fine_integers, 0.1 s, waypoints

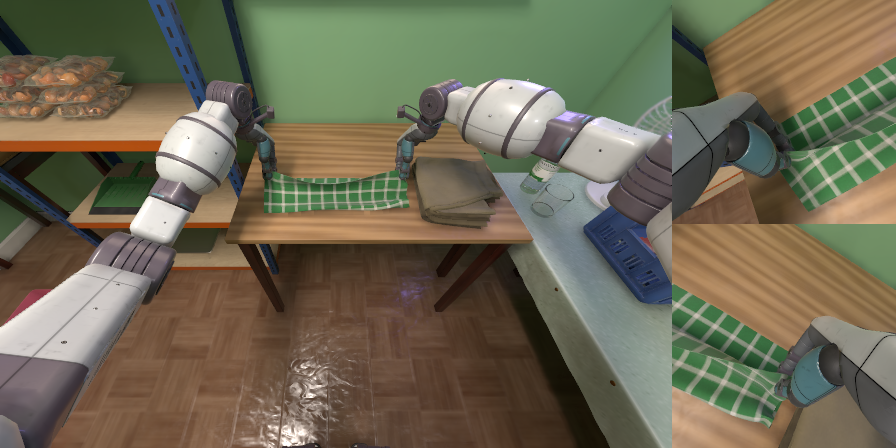R 853 -222 856, -43 10 -90, 90 4 -43, 0, tips 21 47 153, 29 63 155, 5 56 152. L 846 224 859, -43 -9 -90, -90 3 42, 0, tips 20 -54 152, 32 -64 155, 3 -61 154. Base. Head 0 52. Camera 212 0 1386, 62 0 -78, 0 -100 0
85300,-22213,85595,-19147,-19492,3364,0,2120,4686,15295,2938,6336,15503,464,5577,15211,84617,22384,85926,19244,-19509,-3352,0,1985,-5363,15236,3151,-6444,15535,319,-6069,15438,0,0,0,11,8994

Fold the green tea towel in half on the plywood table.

86699,-22240,84644,-18927,-19131,4084,0,2553,8229,13612,2848,3696,14207,663,4820,14718,86016,22414,84874,19023,-19151,-4074,0,2589,-8794,13528,2783,-3833,14254,702,-4888,14743,-27,47,2,-148,8926
